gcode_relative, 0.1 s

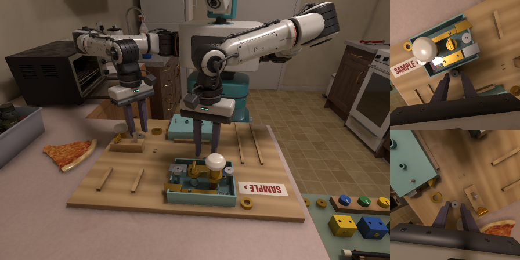R 428 -221 951, 0 0 -100, 87 -49 0, 34. L 505 26 959, 0 0 -100, -12 -99 0, 35. Base. Camera 968 95 1331, -83 -18 -53, -22 98 0

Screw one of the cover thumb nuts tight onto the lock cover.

T2 G91 G1 X0.1 Y-0.2 Z-5.8
